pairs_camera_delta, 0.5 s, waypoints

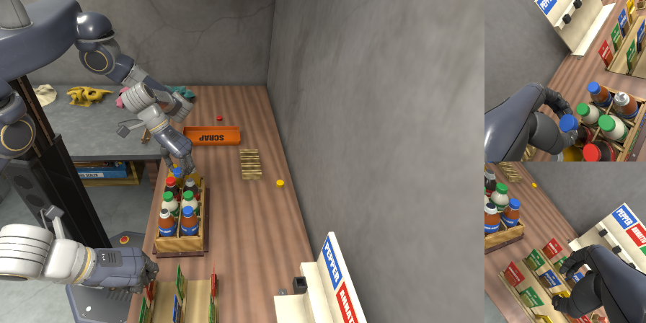R -230 250 598, -4 76 65, 91 -25 34, 37, tips 15 21 125, 23 73 125, 6 73 126, -10 40 66, -21 39 60. L -195 28 874, -4 75 66, -90 -32 31, 23, tips 15 -27 124, 24 -65 126, 6 -66 125, -10 -42 56, -22 -42 51. Base. Camera 834, 4 -75 -66

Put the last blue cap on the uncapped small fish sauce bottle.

R: position x=+0 y=+0 z=+0 grip=+1 thumb thumb_x=+0 thumb_y=+1 thumb_z=+0 index index_x=+0 index_y=+0 index_z=+0 middle middle_x=+0 middle_y=+1 middle_z=+0 ring ring_x=+0 ring_y=+0 ring_z=+0 little little_x=+0 little_y=+0 little_z=+0 | L: position x=-29 y=+83 z=-58 rotation rx=-0.3 ry=+4.3 rz=+3.7 grip=-15 thumb thumb_x=+1 thumb_y=-16 thumb_z=-4 index index_x=-1 index_y=+8 index_z=-2 middle middle_x=+0 middle_y=+7 middle_z=-3 ring ring_x=+0 ring_y=+1 ring_z=+1 little little_x=+1 little_y=+1 little_z=+1
